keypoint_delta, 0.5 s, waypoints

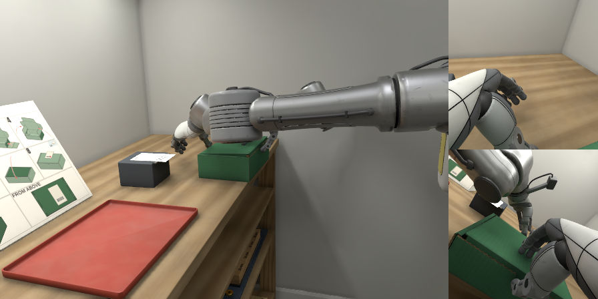R 86 293 1126, -35 93 12, -88 -37 31, 47, tips 14 22 134, 25 84 135, 6 86 135, -11 82 131. L -108 311 1211, 23 77 60, 93 0 -36, 79, tips 11 -1 133, 25 -96 135, 7 -96 135, -12 -97 131. Base. Camera 1226, -1 26 97, 100 4 0

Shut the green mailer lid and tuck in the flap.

R502509499512503495498501500t499494501i500501500m500498501r500504500 L500500500495501502503501498t501496501i500500500m500500500r500500500 B500500500
